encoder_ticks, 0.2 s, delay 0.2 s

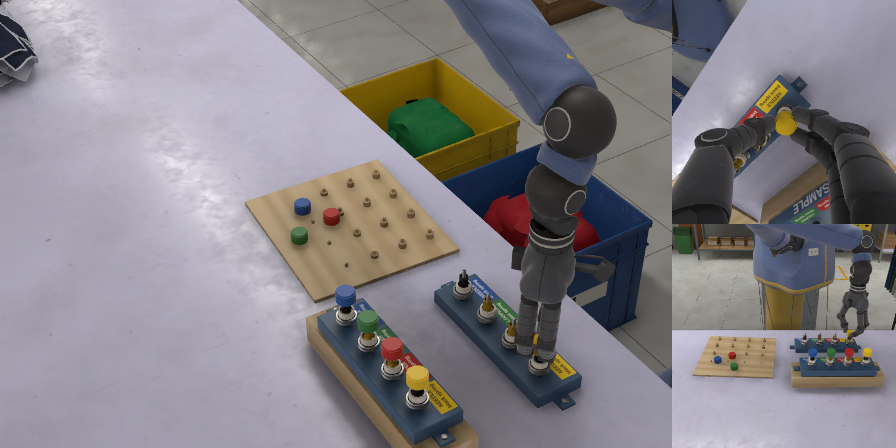R joints -50 130 49 113 -72 19 146, 695 -370 993, 0 0 -100, 100 2 0, 18, tips 0 -22 176, 15 19 178, -15 19 177. Torso joints 625. Base. Camera 1848 -162 2124, -71 -32 -62, -38 92 -4
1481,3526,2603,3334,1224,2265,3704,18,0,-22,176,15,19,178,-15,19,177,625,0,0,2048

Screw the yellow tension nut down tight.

1494,3535,2580,3334,1241,2271,3839,26,0,-26,177,15,24,178,-15,24,178,626,0,0,2048
